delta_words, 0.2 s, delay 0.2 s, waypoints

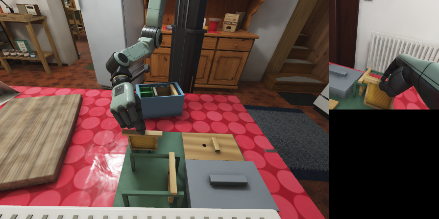R -56 354 359, 44 83 -35, -9 -35 -93, 0, tips 20 47 146, 22 69 149, 9 53 78, -14 50 70. Base. Camera 539, 3 60 80, 100 -5 0

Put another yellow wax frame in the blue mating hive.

R right 13 up 25 away 57 cw 12t501511496i503487495m500501499r500501498 B500500499
